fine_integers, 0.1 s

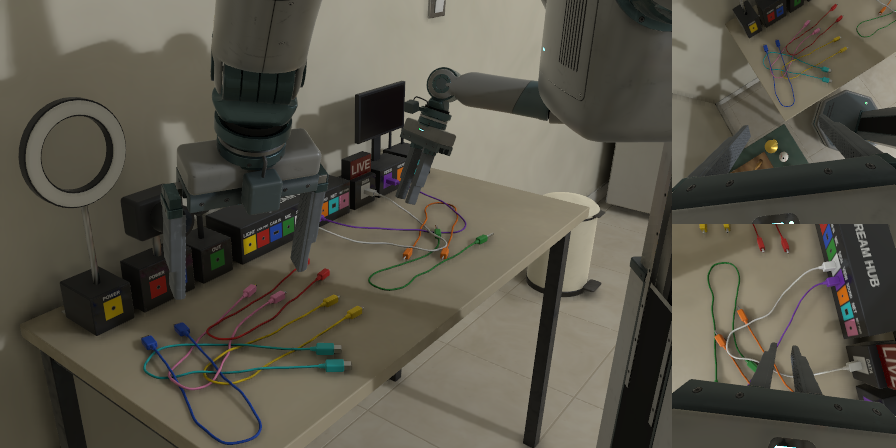R 248 -591 847, 31 17 -94, 52 -85 1, 27. L 506 187 1072, 15 -31 -94, -89 -45 0, 128. Base. Camera 397 848 1425, 1 -91 -41, -100 -1 0
24755,-59100,84748,-29001,-8150,-5312,2681,50600,18698,107250,24896,-15379,4416,12800,0,0,0

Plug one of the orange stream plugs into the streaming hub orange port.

24937,-52460,84321,-26186,-13583,-4770,2681,50592,18712,107238,24891,-15373,4421,12800,11,-8,1
